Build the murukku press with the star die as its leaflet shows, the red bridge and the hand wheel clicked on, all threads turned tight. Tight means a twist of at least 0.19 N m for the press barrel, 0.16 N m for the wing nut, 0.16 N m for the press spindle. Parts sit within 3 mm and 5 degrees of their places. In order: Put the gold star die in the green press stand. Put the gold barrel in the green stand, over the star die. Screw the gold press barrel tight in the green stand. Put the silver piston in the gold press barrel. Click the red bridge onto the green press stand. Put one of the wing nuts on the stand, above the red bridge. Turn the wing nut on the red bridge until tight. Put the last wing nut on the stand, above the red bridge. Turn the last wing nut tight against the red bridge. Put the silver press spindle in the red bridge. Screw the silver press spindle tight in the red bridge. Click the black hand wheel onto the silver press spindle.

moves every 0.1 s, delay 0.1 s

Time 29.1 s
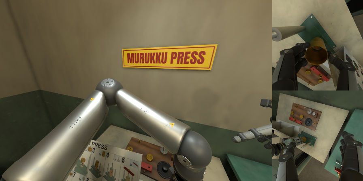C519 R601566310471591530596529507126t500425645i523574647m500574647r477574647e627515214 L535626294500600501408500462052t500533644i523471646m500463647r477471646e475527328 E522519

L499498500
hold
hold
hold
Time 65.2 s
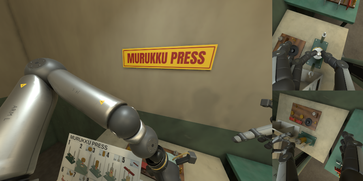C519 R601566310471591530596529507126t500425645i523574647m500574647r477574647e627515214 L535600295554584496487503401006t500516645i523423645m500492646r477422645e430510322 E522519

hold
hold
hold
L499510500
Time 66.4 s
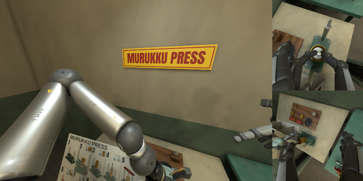C519 R601566310471591530596529507126t500425645i523574647m500574647r477574647e627515214 L535616295554584496487503401007t500517645i523423645m500491647r477422645e438519329 E522519

Lm500500499
Lt500501499m500500499
Lt500503500i500498499m500497500r500498499
Lt500508500i500490496m500491500r500491495
Lt500506500i500484491m500490500r500486492
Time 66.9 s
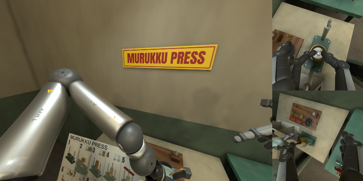C519 R601566310471591530596529507126t500425645i523574647m500574647r477574647e627515214 L535616295554584496487503401013t500519645i523422644m500488646r477421645e438518329 E522519

Lt500503500i500486492m500493500r500486492
Li500487491m500497500r500487491
Lt500498500i500490492r500489492
Li500492494r500492493
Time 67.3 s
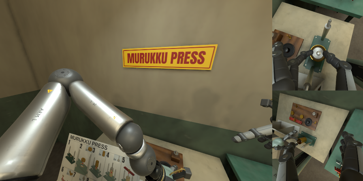C519 R601566310471591530596529507126t500425645i523574647m500574647r477574647e627515214 L535616295554584496487503401026t500524645i523404634m500480647r477404635e438518329 E522519

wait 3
Lr500499499
L499500500
hold
L499500499
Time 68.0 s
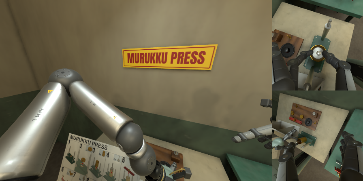C519 R601566310471591530596529507126t500425645i523574647m500574647r477574647e627515214 L535616295554584496487503401024t500522645i523398629m500480646r477398629e438519329 E522519

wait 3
Lt500503501i500501501m500497501r500501501
Lt500516505i500508506m500485504r500508507
Lt500531505i500518512m500470504r500518513
Lt500544501i500524514m500456500r500524515
Lt500540496i500520511m500465497r500521511
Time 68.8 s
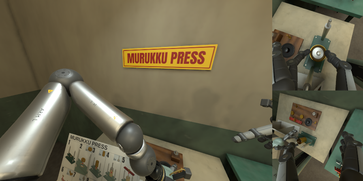C519 R601566310471591530596529507126t500425645i523574647m500574647r477574647e627515214 L535617295554584496487503401051t500535649i523406636m500466650r477405635e438519329 E522519

Lt500528494m500475495r500513506
hold
Lt500507498
hold
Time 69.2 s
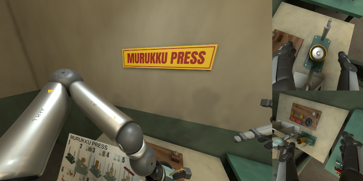C519 R601566310471591530596529507126t500425645i523574647m500574647r477574647e627515214 L535617295554584496487503401126t500572646i523425646m500429647r477425646e438519329 E522519

hold
L499488500500499500500t500496500i500504500m500504500r500504500
L499479502498496501500t500492500i500507500m500507500r500508500
L500485514490483504500t500490500i500509500m500510500r500510500
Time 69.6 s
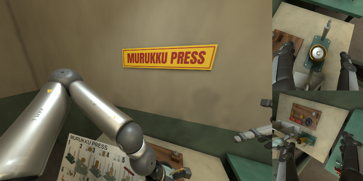C519 R601566310471591530596529507126t500425645i523574647m500574647r477574647e627515214 L535615295554584496488503401126t500574645i523427647m500428647r477427647e437518328 E522519

L501495530482468508500t500490499i500510499m500510500r500510500e499499499
L499504543478459511500t500492500i500510500m500510500r500510500e502504503
L496509550477454512500t500493500i500510500m500511500r500510500e503508505
L491513549478452511500t500494500i500511500m500511500r500511500e504510506
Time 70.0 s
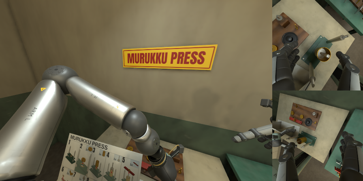C519 R601566310471591530596529507126t500425645i523574647m500574647r477574647e627515214 L535612306545589497529482406104t500563645i523440647m500441647r477440647e436516327 E522519

L486514545481451511500t500494499i500511500m500511500r500511500
L482516540483451511500t500493499i500511500m500511500r500511500
L478518537485449512500t500492499i500511500m500512500r500511500
L474520533487449512500t500491500i500511500m500512500r500512500
